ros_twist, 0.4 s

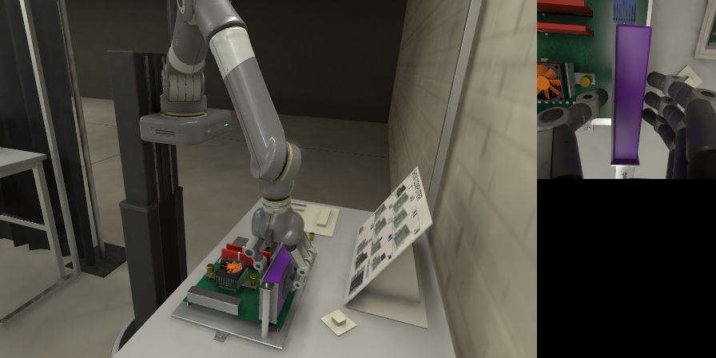R 508 -334 109, 4 14 -99, 100 1 4, 52, tips 0 -39 176, 30 37 178, 0 36 178, -30 36 178. Base. Camera 674 -950 566, -29 89 -34, 95 32 3

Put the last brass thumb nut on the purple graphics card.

twist: {linear: {x: 0.001, y: -0.001, z: 0.069}, angular: {x: 0.00, y: 0.00, z: 0.00}}
gripper: {position: 0.052}
thumb: {thumb_x: 0.000, thumb_y: 0.000, thumb_z: 0.000}
index: {index_x: 0.000, index_y: 0.000, index_z: 0.000}
middle: {middle_x: 0.000, middle_y: 0.000, middle_z: 0.000}
ring: {ring_x: 0.000, ring_y: 0.000, ring_z: 0.000}
cmd_vel: {linear: {x: 0.000, y: 0.000}, angular: {z: 0.000}}
